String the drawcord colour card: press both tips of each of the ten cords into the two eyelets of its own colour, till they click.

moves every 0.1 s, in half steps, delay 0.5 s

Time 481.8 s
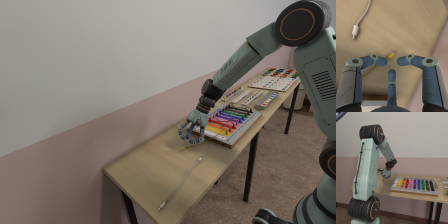C525 R511611413450585483432474569026t500480633i518510633m482511633e586502373

R474540495t500507496i490495494m510494494
R483534496499500502500t500498501i501500501m499500501
R494524498t500498502i502501502m498501502
R500512500
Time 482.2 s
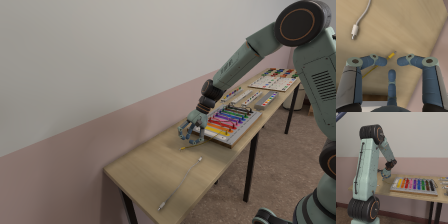C525 R510612413450585484432473569025t500480633i518510633m482511633e586502373

hold
Rm497501502
hold
Rt500505501i496498500m502498501
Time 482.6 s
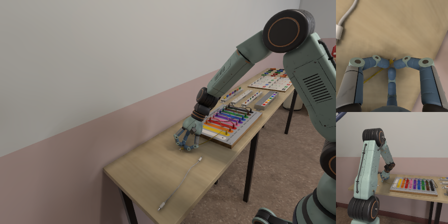C525 R505619412450585483432474569010t500485630i511506629m489506629e580506377

Rm503498501
R500502500t500505500i496497500m504497500
Rt500505500i496497500m504497500
Rt500502500i496497500m502498500
Rt500499500i495498500m499499500
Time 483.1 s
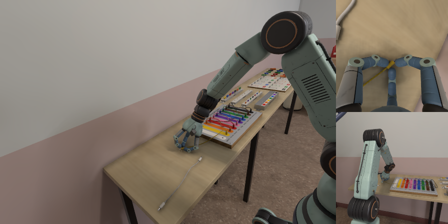C525 R505620412450585483433474569016t500483632i514508632m487508632e580506378

Rt500502498i499500499m502497498
Rt500504497i497499498m505496496
Rt500505497i496498497m506496496
Rt500505497i496498497m506495495
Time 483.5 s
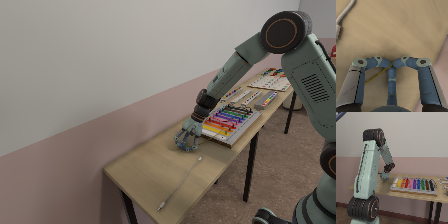C525 R505620412450585483433473569007t500489633i510505633m490507634e580506378

Rt500505497i497498498
Ri499499500m506494495
Rt500504497i502501502m504494496
hold
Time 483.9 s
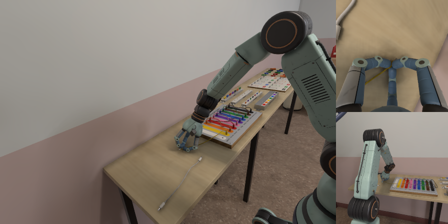C525 R505620412449585483433473569005t500489633i507504632m490507633e580506378

hold
R508490503t500506496i499500500m506493494
R518478505i498499500m506492494
R531458511500502493500
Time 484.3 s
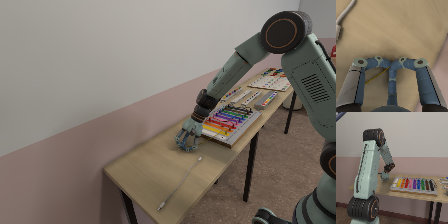C525 R505621412449585483433473569003t500489633i505503630m491508633e580506378

R539444516500504486500
R545432534500504478500t500507495i498499499m507492493
R546428557500506471500i497499499m508491493
R540432577500508464500t500508494i496498498m509490492
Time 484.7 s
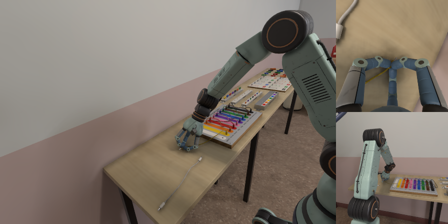C525 R506619412449585483433473569004t500489633i506503631m491508633e580506377

R534438590500510460500m509490491
R531444595504512457500i498499499
R533446596505514456500i498499500
R540452591505514456500i499500500m508489491
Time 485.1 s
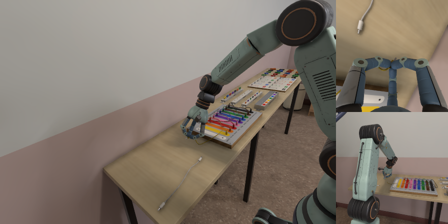C525 R515606418459590484432482571004t500489633i506503631m491508633e587502373

R550458588508512455500
R560464583510512456500
R571472578511512454500
R583482570513512456500
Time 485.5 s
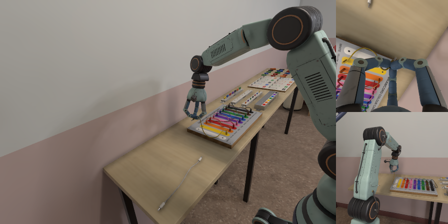C525 R524593437486598488435500576003t500489633i505503630m491507634e585504378

R589490561513512458500t500509493i500500501m508489490
R593496555512510460500
R586506545511508462500
R532530509513508466500
